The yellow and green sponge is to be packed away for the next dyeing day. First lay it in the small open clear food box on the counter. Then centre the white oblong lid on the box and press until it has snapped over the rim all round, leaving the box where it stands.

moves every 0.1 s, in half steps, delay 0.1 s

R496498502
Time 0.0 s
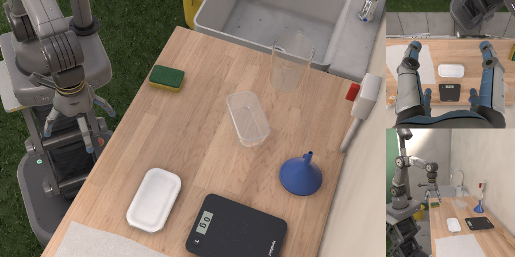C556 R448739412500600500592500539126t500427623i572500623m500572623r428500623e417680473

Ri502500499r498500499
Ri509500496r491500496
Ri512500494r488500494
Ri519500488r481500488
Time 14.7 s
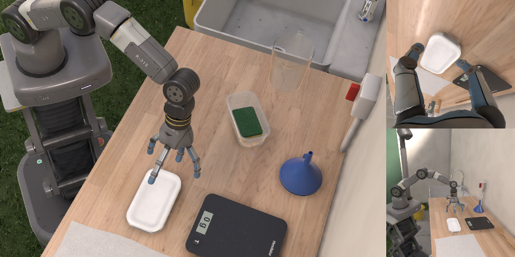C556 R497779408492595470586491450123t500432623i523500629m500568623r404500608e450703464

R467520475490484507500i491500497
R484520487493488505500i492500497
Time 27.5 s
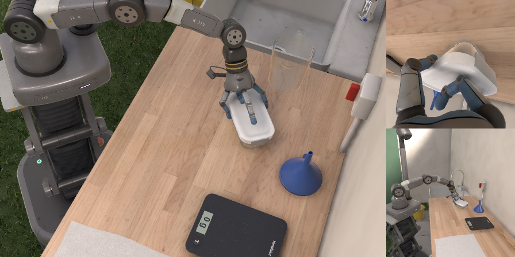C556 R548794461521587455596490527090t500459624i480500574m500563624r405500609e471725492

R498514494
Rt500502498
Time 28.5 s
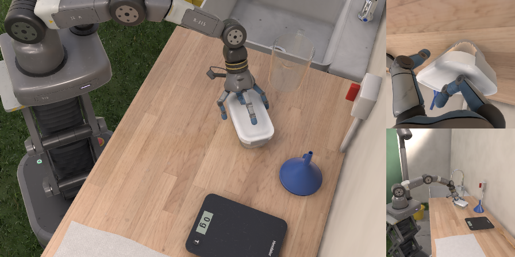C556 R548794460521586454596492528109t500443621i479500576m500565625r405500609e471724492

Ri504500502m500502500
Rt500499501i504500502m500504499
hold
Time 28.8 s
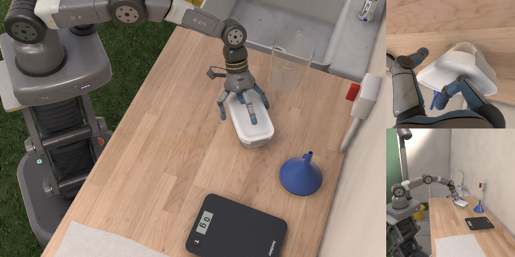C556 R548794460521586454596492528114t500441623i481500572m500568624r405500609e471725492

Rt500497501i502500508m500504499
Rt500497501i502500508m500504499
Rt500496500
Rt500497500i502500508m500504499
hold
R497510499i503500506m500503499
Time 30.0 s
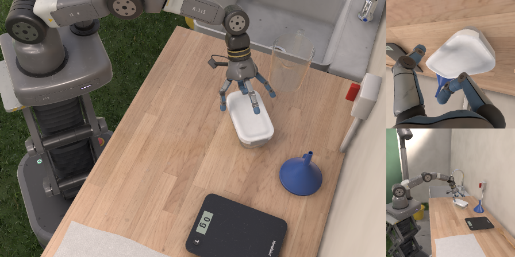C556 R548780460520586453596492528126t500435623i483500580m500576622r405500609e469719492

R498466501
hold
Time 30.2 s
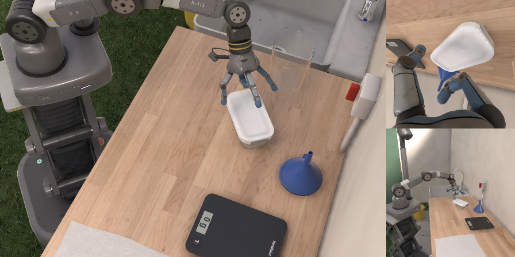C556 R548774460520586453596492527126t500435623i483500580m500576622r405500609e468717493

R496498500
hold
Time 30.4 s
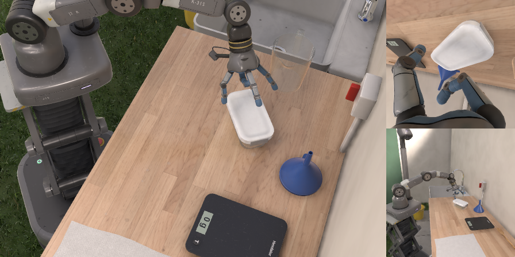C556 R548774460520586453596493527126t500435623i483500580m500576622r405500609e468717493

hold
hold
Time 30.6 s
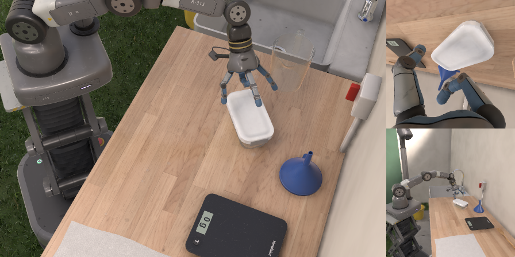C556 R548774460520586453596493527126t500435623i483500579m500576622r405500609e468717493

hold
hold
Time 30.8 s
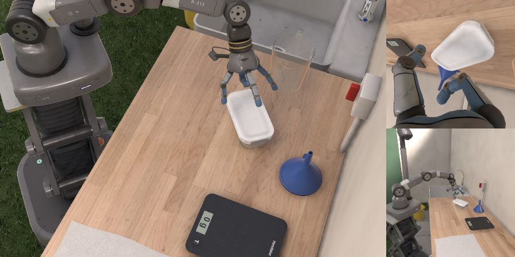C556 R548774460520586453596493527126t500435623i483500579m500576622r405500609e468717493

hold
hold
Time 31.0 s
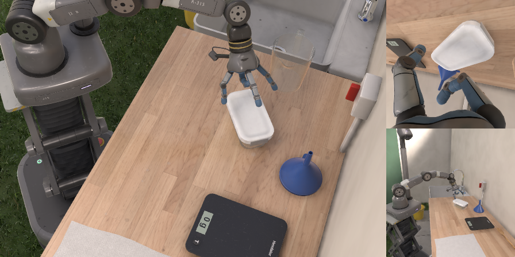C556 R548774460520586453596493527126t500435623i483500579m500576622r405500609e468717493

done
